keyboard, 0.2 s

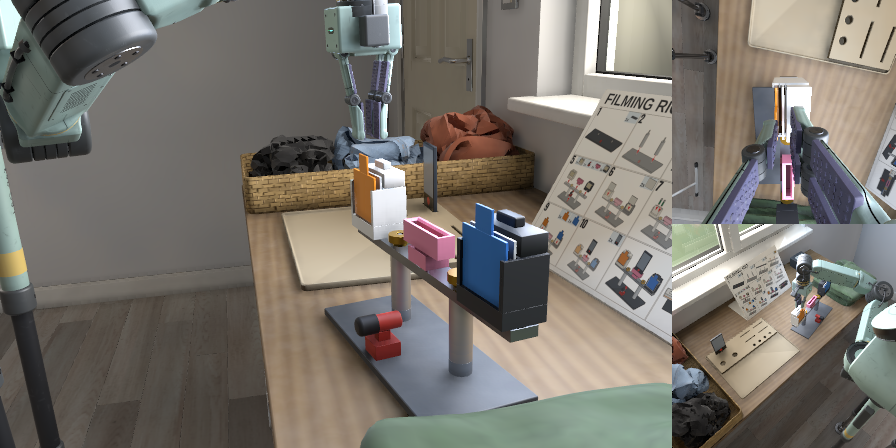R 35 117 824, 1 100 1, 94 -2 34, 12. Base. Camera 376, -1 29 96, 100 5 0

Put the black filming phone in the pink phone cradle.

B 26 18 0.0
